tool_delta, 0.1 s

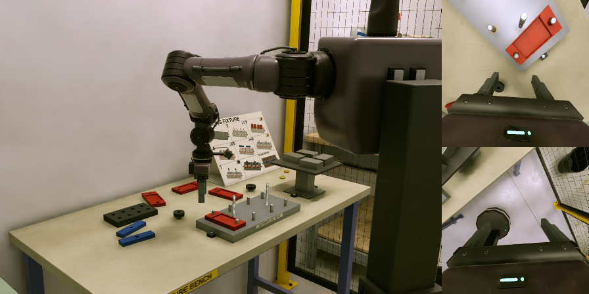R 636 388 1630, 0 100 0, 95 0 31, 110. L -55 538 1439, 0 100 0, -3 0 -100, 72. Base. Camera 1500, 0 25 97, 100 -1 0

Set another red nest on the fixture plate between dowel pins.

R500500501500500500500 L489497509501500552500 B500500500
